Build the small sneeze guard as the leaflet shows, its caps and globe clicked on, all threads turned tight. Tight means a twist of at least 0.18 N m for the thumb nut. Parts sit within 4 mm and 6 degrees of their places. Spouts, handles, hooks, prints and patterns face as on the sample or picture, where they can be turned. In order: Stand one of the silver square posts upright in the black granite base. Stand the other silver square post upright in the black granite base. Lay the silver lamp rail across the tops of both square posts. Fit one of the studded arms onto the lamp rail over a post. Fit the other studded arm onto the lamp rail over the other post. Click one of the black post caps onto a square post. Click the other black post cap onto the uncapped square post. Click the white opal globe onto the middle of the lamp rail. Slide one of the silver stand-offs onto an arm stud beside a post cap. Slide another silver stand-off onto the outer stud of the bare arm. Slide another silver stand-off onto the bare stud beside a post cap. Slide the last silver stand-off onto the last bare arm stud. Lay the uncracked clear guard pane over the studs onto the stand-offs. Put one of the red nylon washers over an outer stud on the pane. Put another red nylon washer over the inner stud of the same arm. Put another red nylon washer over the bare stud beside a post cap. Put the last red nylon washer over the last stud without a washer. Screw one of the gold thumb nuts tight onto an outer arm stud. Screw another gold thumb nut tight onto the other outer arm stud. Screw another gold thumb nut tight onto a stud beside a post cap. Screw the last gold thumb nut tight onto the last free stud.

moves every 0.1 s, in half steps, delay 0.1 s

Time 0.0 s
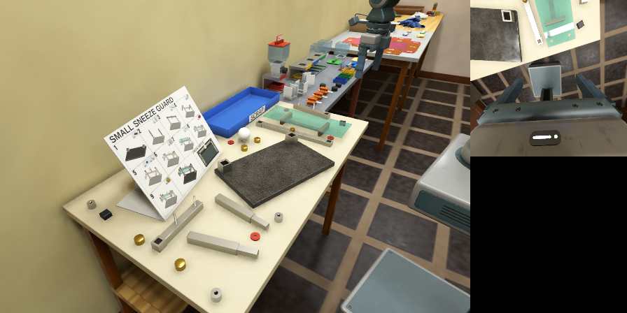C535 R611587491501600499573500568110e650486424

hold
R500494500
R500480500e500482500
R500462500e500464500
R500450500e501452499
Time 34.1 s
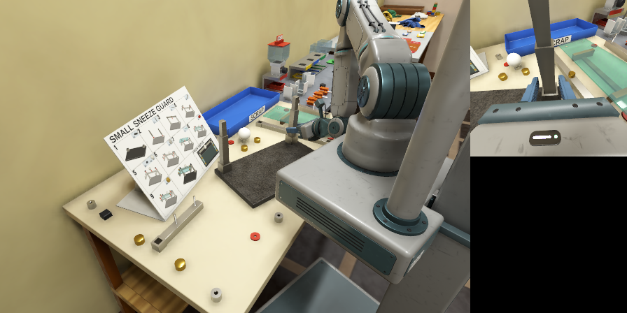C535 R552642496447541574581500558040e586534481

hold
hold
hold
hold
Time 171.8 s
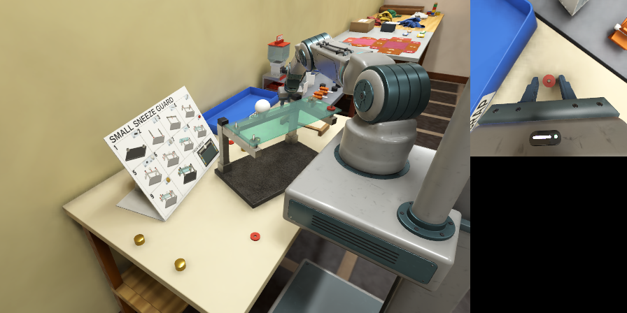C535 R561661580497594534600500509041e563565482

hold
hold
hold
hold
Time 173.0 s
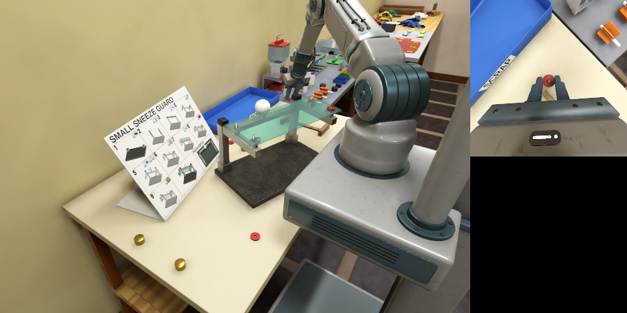C535 R562635559490594533596500529024e567521473

R503420412497474500500e530398443
R500422412497474500500e534404438
R503422412498474499500e534410434
R503424409498476499500e533416428
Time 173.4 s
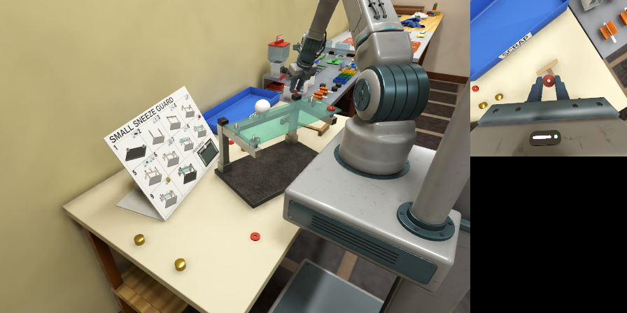C535 R562619541485594531589499546024e573500461

R502428406500476500500e534422424
R503434402500474500500e534428421
R505444396499474502500e534436421
R503454392499474502500
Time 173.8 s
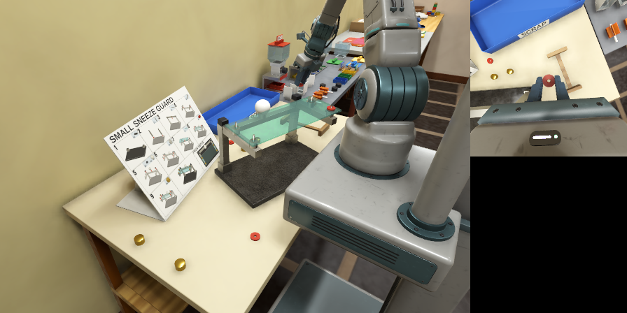C535 R562605520479594528579499561024e580485444

R502464389502474501500
R503468387502476501500
R504472386502476501500
R505474389502476501500
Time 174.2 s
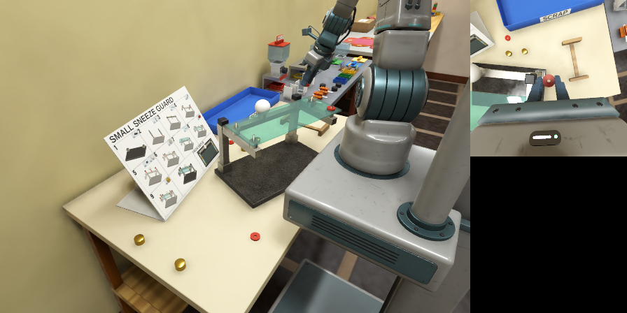C535 R562598497474593525567499574024e585475426

R502478406502480501500
R502482431500484500500
R500490461499490502500
R500496483
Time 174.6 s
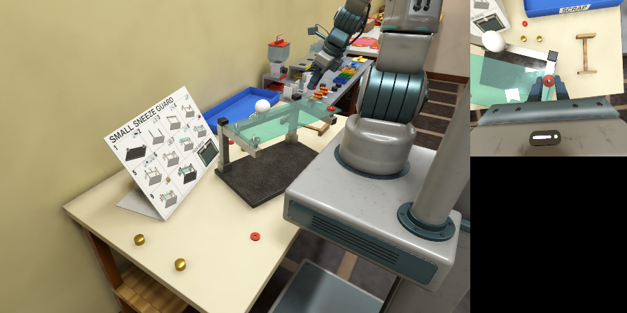C535 R563594482471593523559498581024e586471415

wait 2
R500500500
hold
R500502500
R500518500
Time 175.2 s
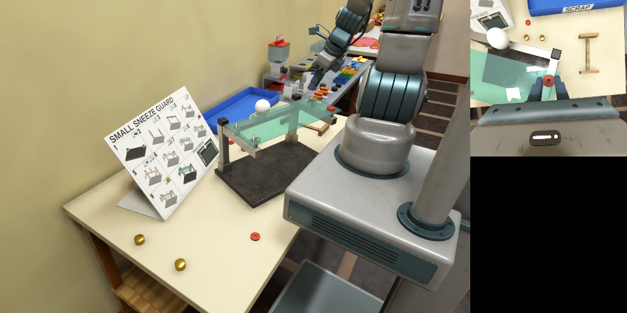C535 R563594481470593523558499581024e585470413

R503536500
R503538500
R500528500
R498518499
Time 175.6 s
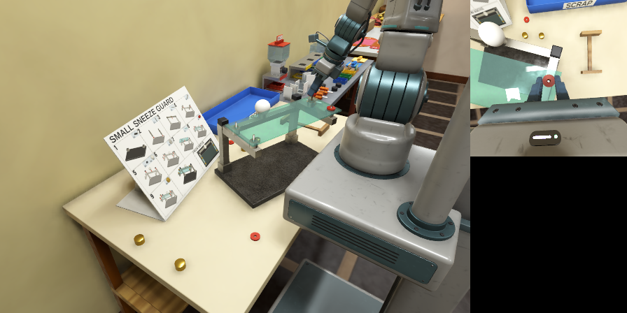C535 R563601481470593523558499581024e589473420

R500516500
hold
R499504502
hold
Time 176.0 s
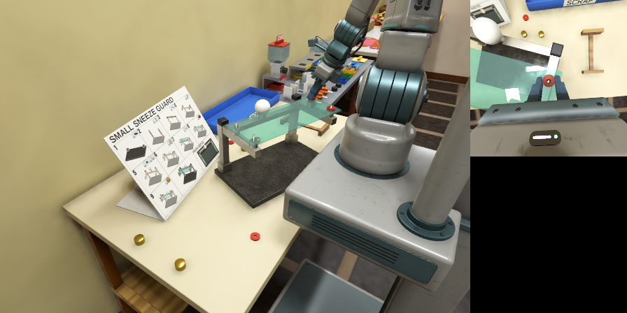C535 R563603481470593523558499581024e590474422

hold
R499506502
R499510502
hold
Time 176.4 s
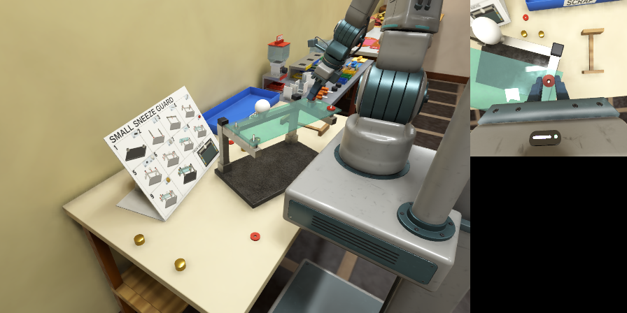C535 R563604481470593523558499581024e591474423

hold
hold
R499500502
R499498502
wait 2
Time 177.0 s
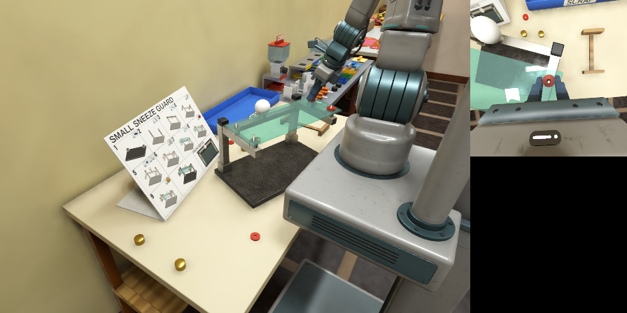C535 R563604481470593523558499581024e591474423

R499500502500500500517
hold
hold
hold
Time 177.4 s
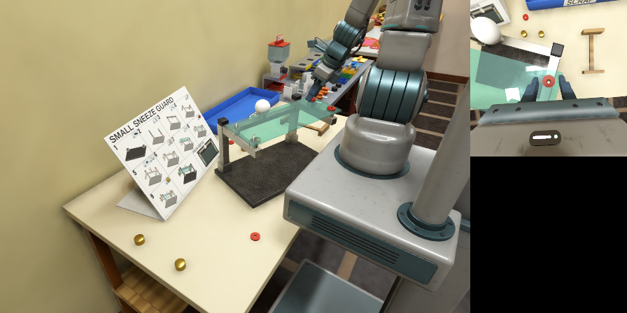C535 R563604481470593522558499581041e591474423

hold
hold
R494472501
R485446504500502497500
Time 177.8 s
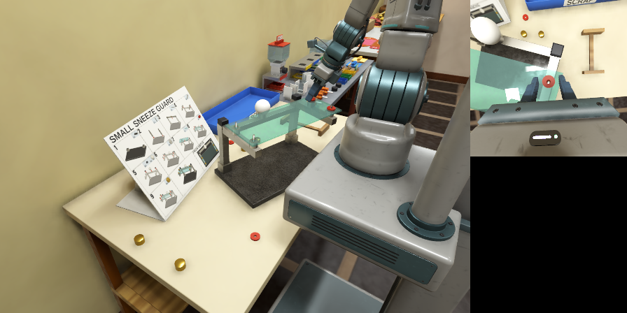C535 R563604481470593522558499581041e591474423

R455442512496504495500
R423462522490508493500
R407498532487510491500
R404530533488510489500
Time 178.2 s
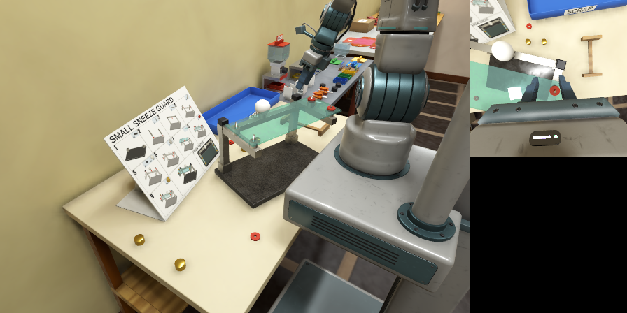C535 R550595486476595519562500579041e578472419

R406552529490510490500
R409560529491510491500
R412564528491510491500
R412564528490510490500
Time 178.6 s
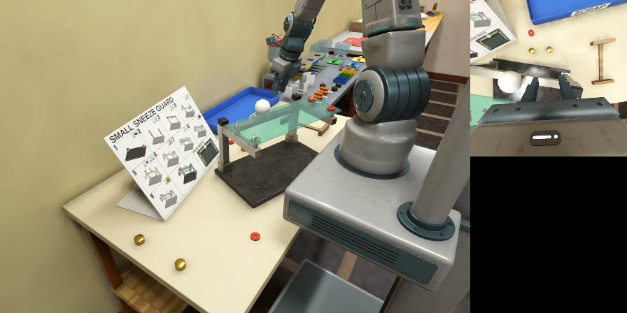C535 R531606492484598513567501574041e564480434

R412564528490510490500
R412562528491510491500
R413562527491510491500
R413564527491510491500
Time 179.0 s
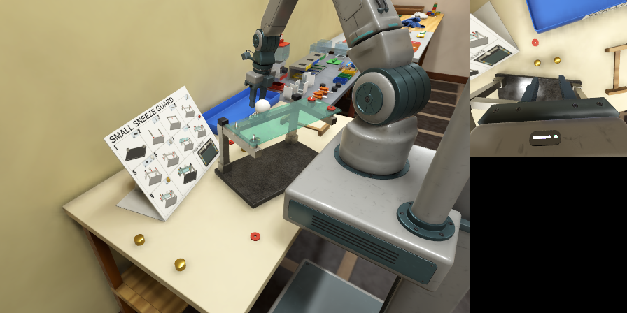C535 R513619498491599507572502569041e545492445

R416568526492508490500
R421574525494508491500
R433584522495506494500
R447590516496506495500
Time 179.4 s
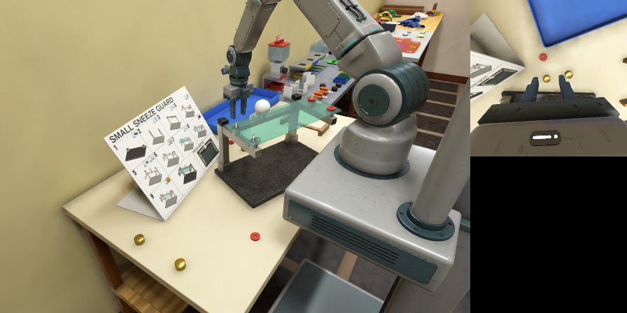C535 R497635503498600502576500565041e529510452

R469582510498504496500
R485564504498502499500
R498538503
R500518503
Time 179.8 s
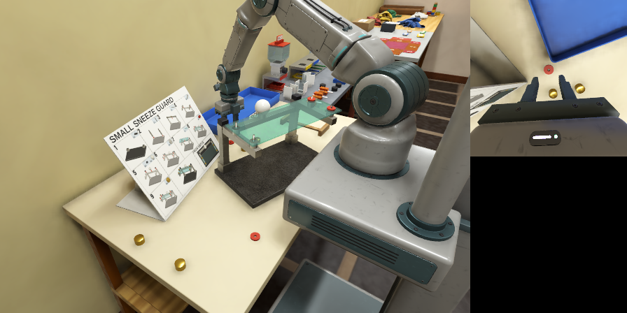C535 R493649504500600500577500564041e523523456

hold
hold
hold
R501516498
R501534498
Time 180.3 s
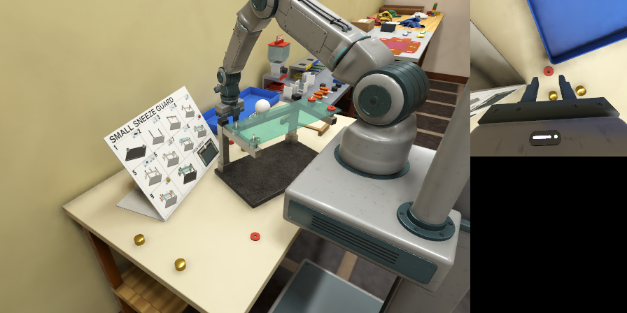C535 R493649504500600500577500564041e523524456

R501546498
R500544500
R501540498
R500534500
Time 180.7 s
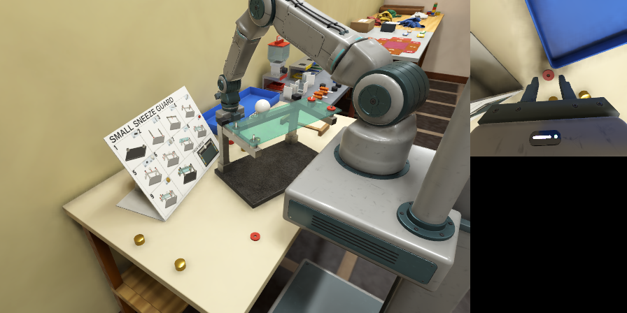C535 R493657504500600500577500564041e522529458

R500520500
hold
hold
R498500499500500500460
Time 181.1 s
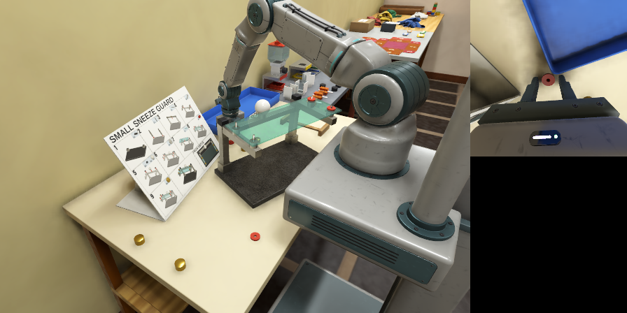C535 R493662504500600500577500564041e521532459

R500500500
R500500500
hold
hold
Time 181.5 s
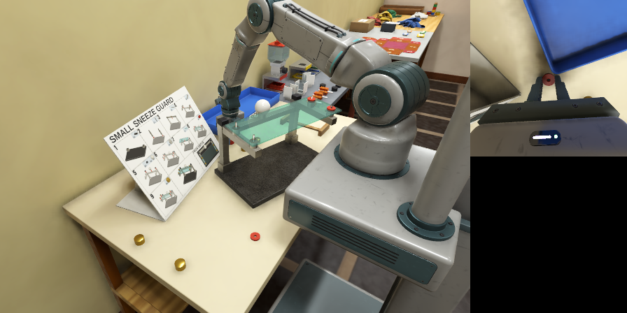C535 R493662504500600500577500564025e521532459

hold
R500472497
R500442493
R502414480
R503404468
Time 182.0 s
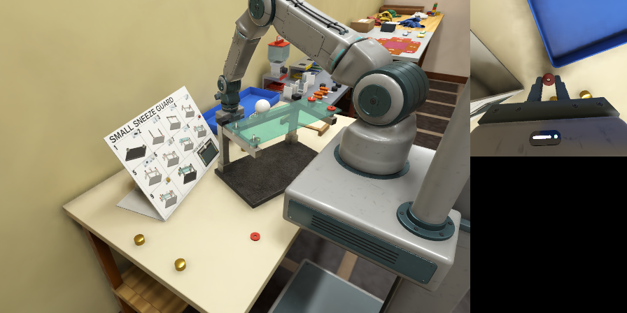C535 R493654503500600500577500564025e522528458

R503398461502500501500
R504398459
R504398459
R503398461
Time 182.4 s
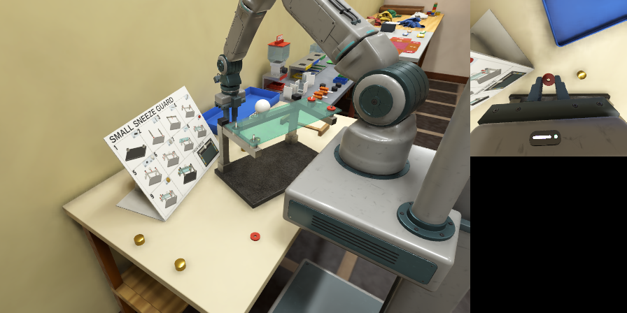C535 R493634495499600501577500564025e526509448

R502400455
R502404448500500500500
R504414435
R505424423
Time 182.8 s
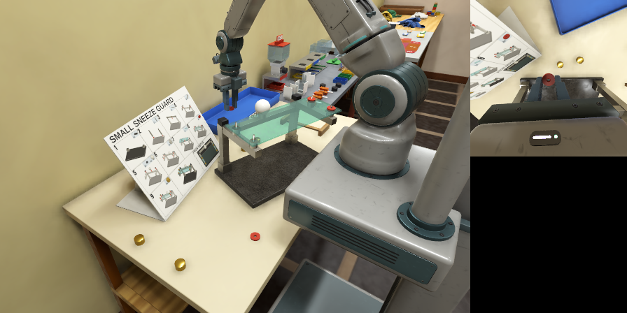C535 R494611483499600502577500564025e533490433

R504440410500500500500
R506454401
R507466395
R507472395500500500500
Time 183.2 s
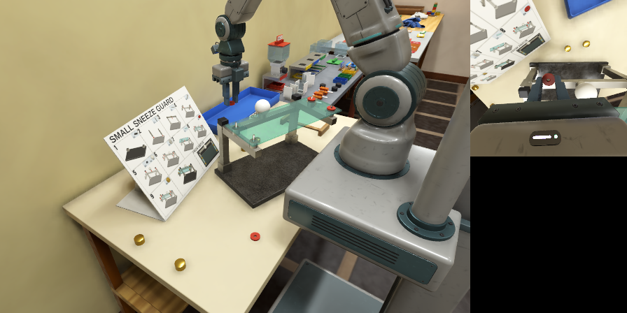C535 R495601464499600502577500564025e540480418

R506476394
R506476397
R505480413500500500500
R505486437
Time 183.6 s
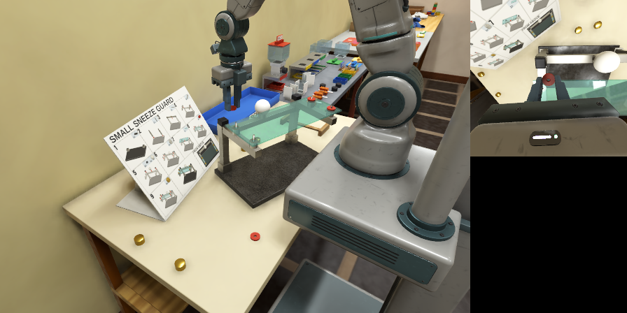C535 R496596443498600503577499564025e547473405

R502492465
R501496484
R500498493
R500500497
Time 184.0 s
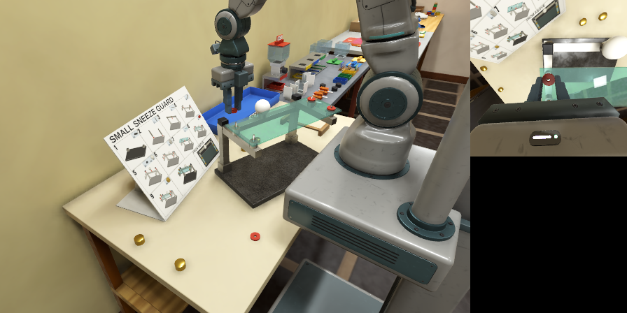C535 R497595438499600503577499563025e549472403

hold
hold
R508516489
R515532479
R514538480
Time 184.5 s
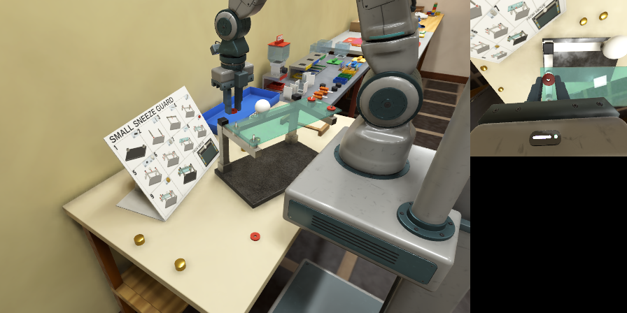C535 R498597437499600503577499564025e548473403

R509532491
R504526498
R500518500
R500510500
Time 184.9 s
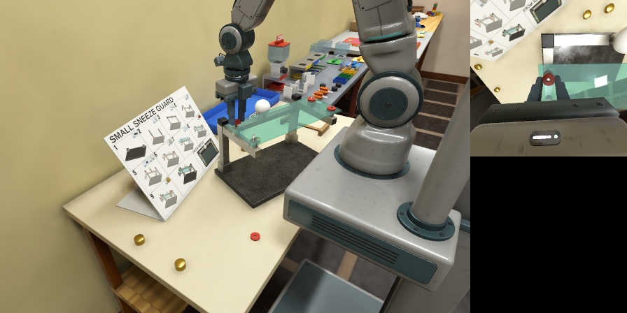C535 R499603435498600503577499564025e545474404

hold
hold
hold
R500506500
R500510500
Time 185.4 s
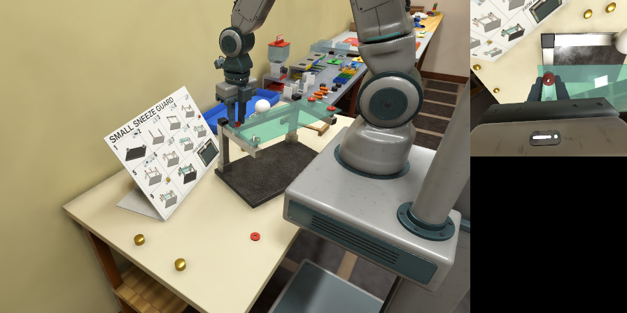C535 R499604435498600503577499564025e544474405

R500508500
hold
hold
R500500500500500500517
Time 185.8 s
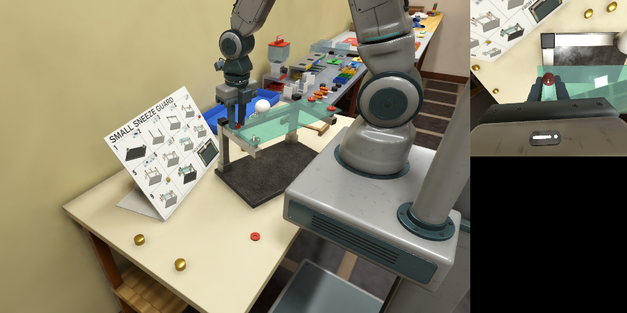C535 R499605435498600503577499564025e543475405

hold
hold
hold
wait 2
R499472494500502500500
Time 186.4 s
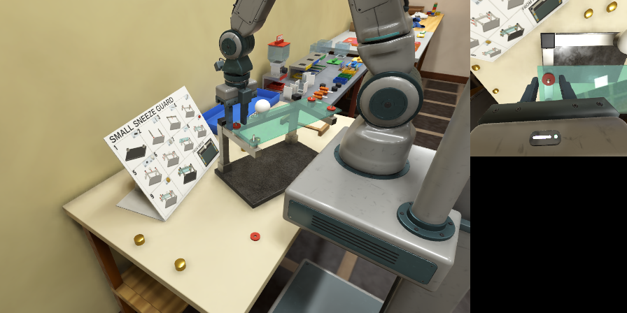C535 R499605435499600503577499564042e543475405

R500446483500506500500
R500440448500514500500
R500456417497524500500
R496488397497530500500
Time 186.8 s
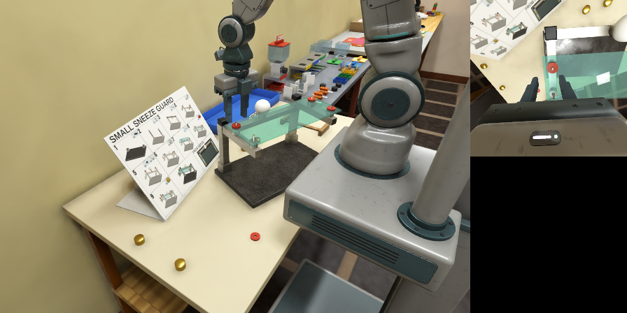C535 R499595426498600503583500556042e552470398

R499518394498530499500
R499542397498530499500
R500556402497528500500
R506568411497528500500
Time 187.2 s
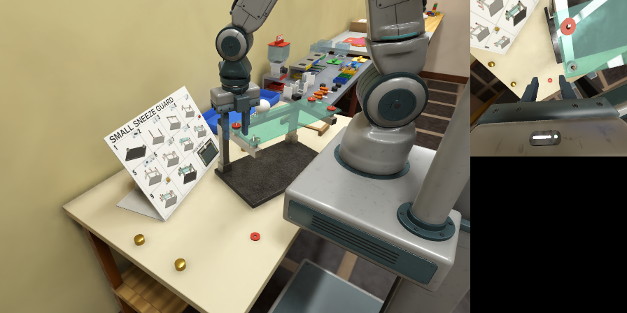C535 R498602404499600502593500537042e549471392

R514578422497530500500
R519590435497530500500
R522596447497528500500
R525600457497526500500
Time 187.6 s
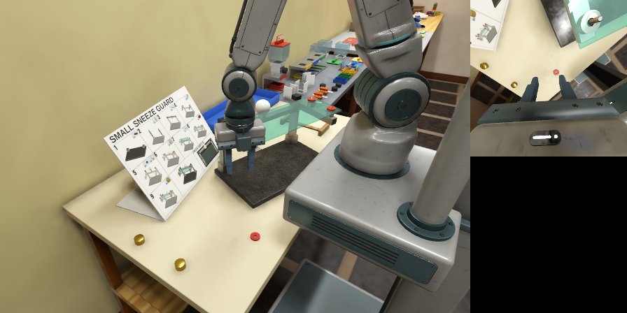C535 R502620390500600501598500517042e532478387

R528602463498526499500
R530602465500526500500
R527600468499526502500
R524582473499522502500
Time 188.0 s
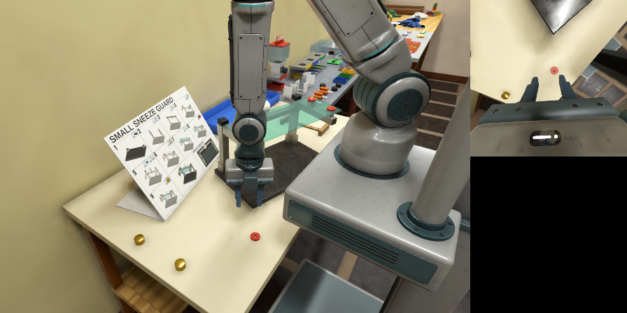C535 R508641383500600501600500499042e511494383

R518560481497516500500
R509534487498508499500
R505516493500504500500
R501506498
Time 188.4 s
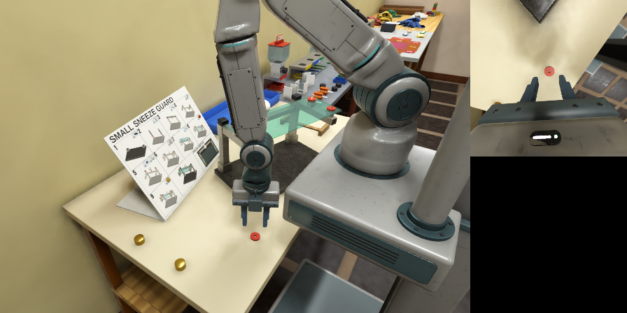C535 R510649380500600500600500491042e503502383

hold
hold
hold
R502516501
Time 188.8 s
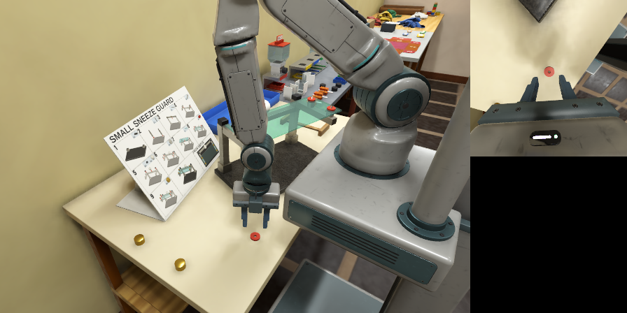C535 R510650380500600501600500491042e503503382

R502532501
R502542501
R502542501
R502540501
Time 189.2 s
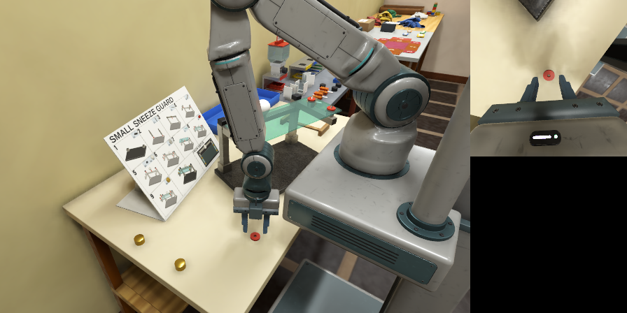C535 R511657380500600501600500491042e497511384

R500534500
R500520500
hold
R500502500499500502460
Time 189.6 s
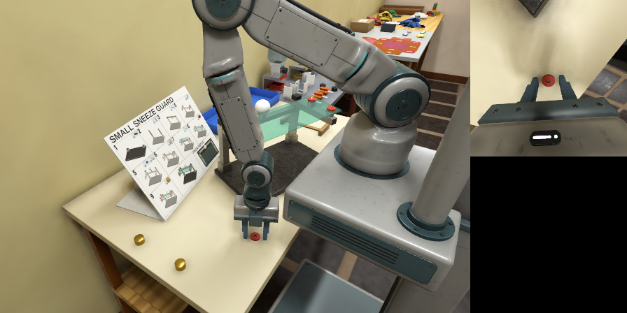C535 R511662380500600500600500491042e494516384

R500502500500500500460
R500502500500500500460
hold
hold
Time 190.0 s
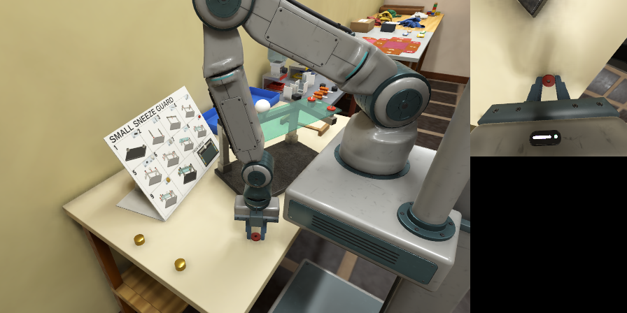C535 R511662380500600500600500491026e494516385

hold
R496474502500498500500
R491444506500492500500
R485416514500480500500
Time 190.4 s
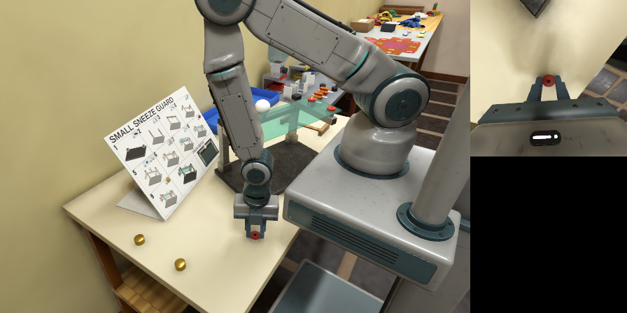C535 R510656381500600500600500493026e497510385

R478404521502466501500
R470398525502458501500
R469398527503454500500
R471398531503454500500
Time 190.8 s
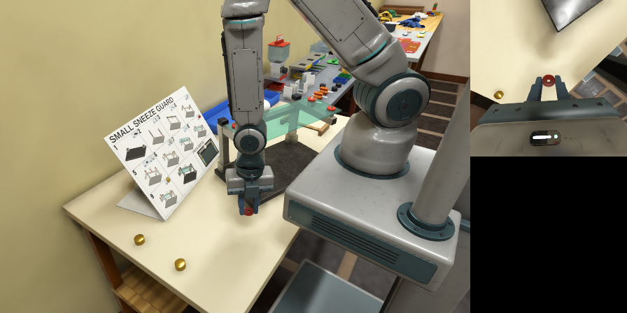C535 R505636385499600501598500521026e515490385

R473398535503454500500
R481398541501454498500
R489398546501452498500
R500402552503452500500
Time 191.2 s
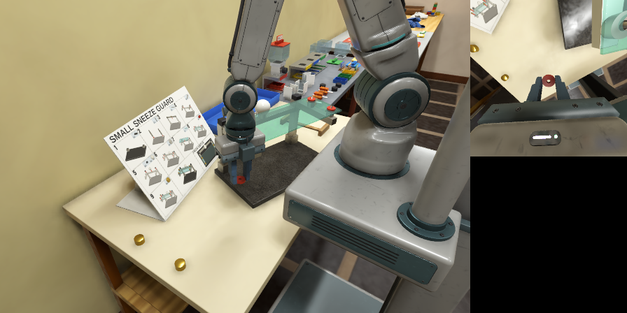C535 R500615393500600501586500552026e537476390

R510406556503452500500
R515412562503452500500
R519420567503450500500
R523444572503448500500
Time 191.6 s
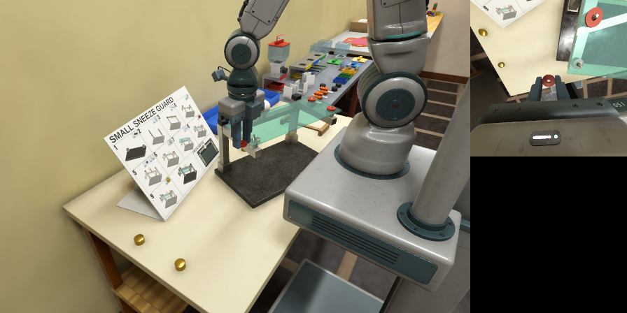C535 R503597406498600503563499578026e558469393

R524470573502448497500
R518498561502458497500
R512512542503472500500
R507514522502486501500
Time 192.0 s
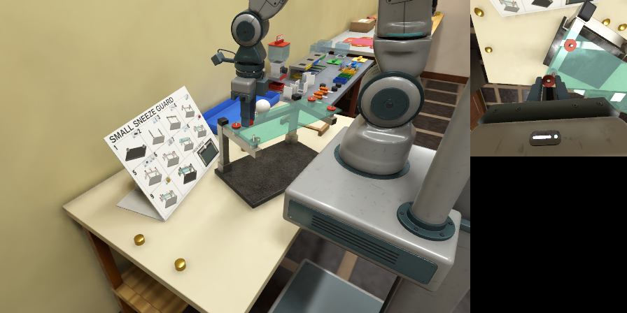C535 R507594418499600503537498593026e561468395

R503508510500494500500
hold
hold
hold
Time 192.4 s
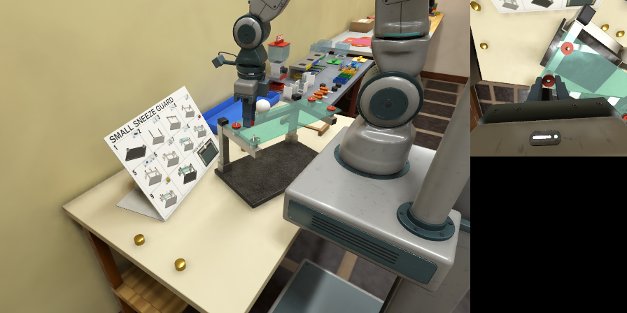C535 R507595419499600503535498594026e560468395

R513518495
R523534492502500501500
R520538492
R510530497
